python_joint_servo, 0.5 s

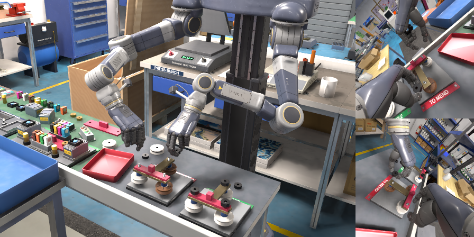R joints 19 76 -79 42 108 -74 -73, 607 -78 153, 0 0 -100, 1 100 0, 15, tips 15 26 124, 15 68 125, 6 44 74, -10 40 66, -21 39 60. L joints 21 42 -73 98 12 -86 54, 497 22 116, 0 0 -100, -100 6 0, 18, tips 16 -29 124, 24 -63 126, 6 -61 125, -10 -43 56, -22 -42 51. Torso joints 647. Base. Camera 1419 594 746, -77 -48 -43, -54 84 3
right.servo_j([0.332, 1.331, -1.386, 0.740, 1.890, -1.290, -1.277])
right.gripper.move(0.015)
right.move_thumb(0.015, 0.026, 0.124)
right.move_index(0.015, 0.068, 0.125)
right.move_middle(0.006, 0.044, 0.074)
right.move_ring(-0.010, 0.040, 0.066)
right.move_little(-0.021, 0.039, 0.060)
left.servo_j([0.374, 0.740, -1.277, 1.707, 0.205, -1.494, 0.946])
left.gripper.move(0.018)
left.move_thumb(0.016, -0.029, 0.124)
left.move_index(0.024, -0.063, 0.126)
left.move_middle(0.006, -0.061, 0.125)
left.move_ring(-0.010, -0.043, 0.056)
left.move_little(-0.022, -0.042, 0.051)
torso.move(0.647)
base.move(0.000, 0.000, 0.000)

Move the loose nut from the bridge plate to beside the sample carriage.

right.servo_j([0.152, 1.316, -1.373, 0.625, 1.874, -1.217, -1.243])
right.gripper.move(0.016)
right.move_thumb(0.015, 0.025, 0.124)
right.move_index(0.015, 0.068, 0.126)
right.move_middle(0.006, 0.044, 0.075)
right.move_little(-0.021, 0.040, 0.059)
left.servo_j([1.116, 0.641, -1.668, 1.819, 0.641, -1.063, 0.009])
left.gripper.move(0.003)
left.move_thumb(0.017, -0.043, 0.121)
left.move_index(0.023, -0.052, 0.123)
left.move_middle(0.006, -0.057, 0.123)
left.move_little(-0.021, -0.041, 0.051)
